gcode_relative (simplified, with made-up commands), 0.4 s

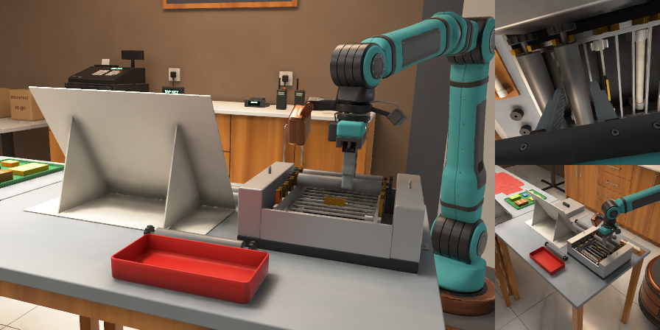R 707 26 83, 0 0 -100, 87 49 0, 37. Camera 1440 533 296, -65 -73 -21, -75 67 3

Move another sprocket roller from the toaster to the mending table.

G91 G1 X-0.6 Y0.6 Z-2.9
